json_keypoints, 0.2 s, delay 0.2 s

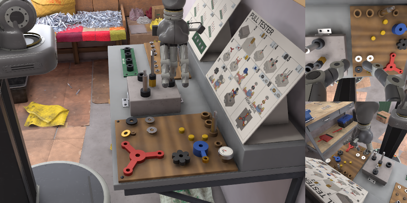R 534 -190 198, -3 -4 -100, -21 -98 5, 26, tips 0 -26 176, 30 123 159, 0 24 178, -30 122 159. Camera 220 -1124 716, 22 81 -55, 97 -26 0
{"arm": {"points": [536.9, -184.9, 318.0, 538.7, -167.5, 197.0, 529.0, -212.8, 199.3], "thumb": [0.0, -26.1, 175.9], "index": [30.3, 122.6, 158.6], "middle": [0.0, 23.6, 178.3], "ring": [-30.3, 122.4, 158.9]}}

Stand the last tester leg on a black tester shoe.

{"arm": {"points": [599.3, -262.4, 301.3, 602.8, -245.1, 180.3, 591.5, -290.5, 182.5], "index": [30.3, 123.6, 157.7], "middle": [0.0, 23.0, 178.3], "ring": [-30.3, 123.6, 157.8]}}
